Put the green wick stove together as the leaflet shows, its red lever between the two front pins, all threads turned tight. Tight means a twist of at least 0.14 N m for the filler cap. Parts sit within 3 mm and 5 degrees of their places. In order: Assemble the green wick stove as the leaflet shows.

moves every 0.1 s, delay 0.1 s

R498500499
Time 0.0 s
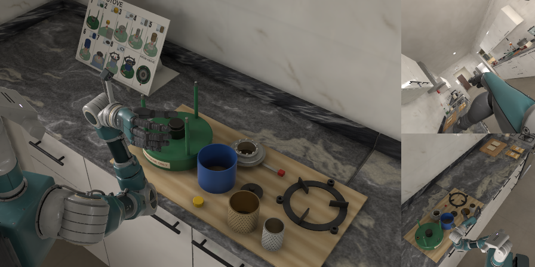C543 R482687462600499491492465407096t515488623i521606624m504606625r487607622l472604602e453777477

R498498499
R498494499e501495500
R499488499e501489499
R499483499e501484498
R498478499e500479500
R498474499e500475503
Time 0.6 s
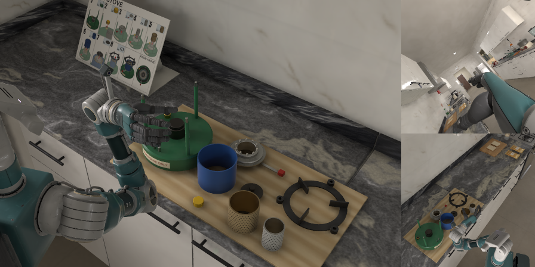C543 R482681462600499491492465407096t515488623i521606624m504606625r487607622l472604602e454770478

R498474499e500475503
R498476499e500478501
R498476499e500478500
R498476499e501478500
R499478499e501479498
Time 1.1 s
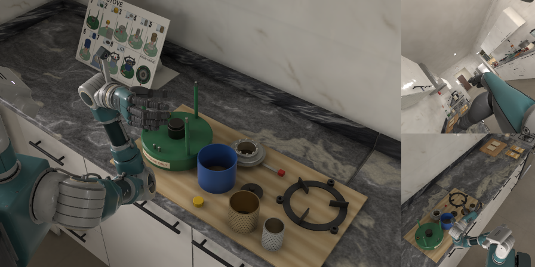C543 R482670462600499491492465407096t515488623i521606624m504606625r487607622l472604602e453760479

R499477499e501478499
R498478499e501479499
R498478499e500479500
R498479499e500480499
R498478499e501479499
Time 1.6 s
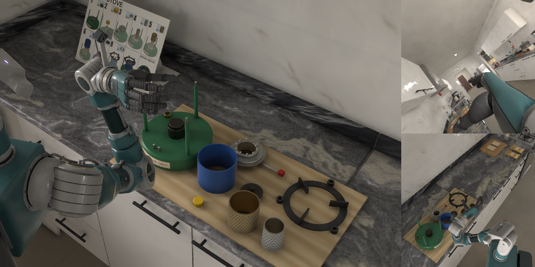C543 R482657462600499491492465407096t515488623i521606624m504606625r487607622l472604602e453746479

R498478499e501479499
R498478499e501479499
R498478499e500479499
R498477499e500479499
R498477499e501478499
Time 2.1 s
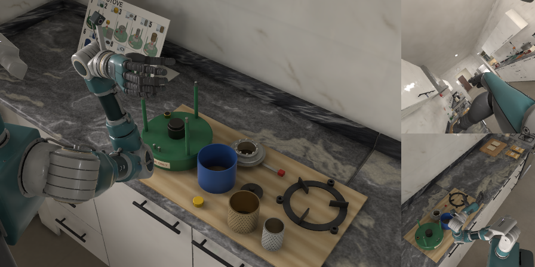C543 R482647462600499491492465407096t515488623i521606624m504606625r487607622l472604602e453737479

R498477499e501478499
R498479499e501480498
R499483499e501483495
R498488499e501488494
hold
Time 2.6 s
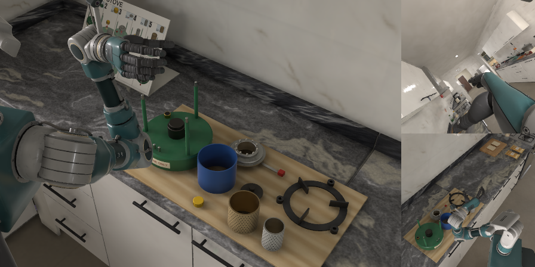C543 R482636462600499491492465407096t515488623i521606624m504606625r487607622l472604602e453725477

R498498499
hold
hold
hold
hold
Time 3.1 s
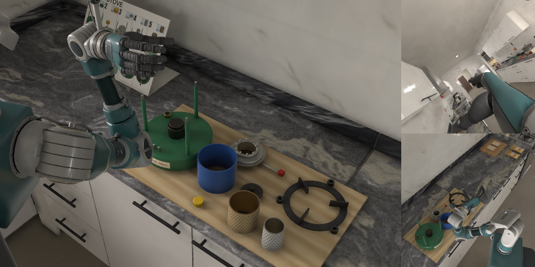C543 R482635462600499491492465407096t515488623i521606624m504606625r487607622l472604602e453725477

B499496500
B498489500
B496479500
B494469500
B491461500
B490455500
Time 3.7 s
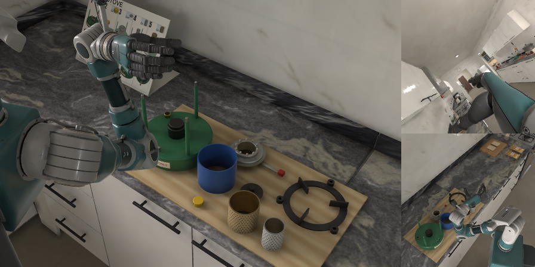C543 R490635458600499491492465407096t515488623i521606624m504606625r487607622l472604602e464725472

B489450499
B489447499
B489447500
B489448500
B490451500
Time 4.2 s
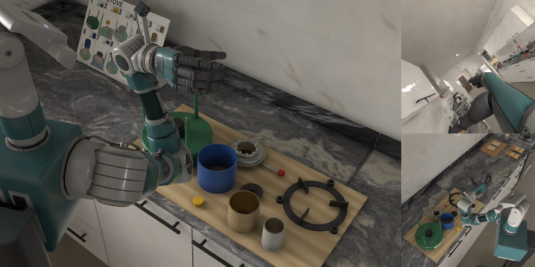C543 R512635446600499491491465407096t515488623i521606624m504606625r487607622l472604602e483725462

B491455500
B492462500
B493470500
B495479500
B498489500
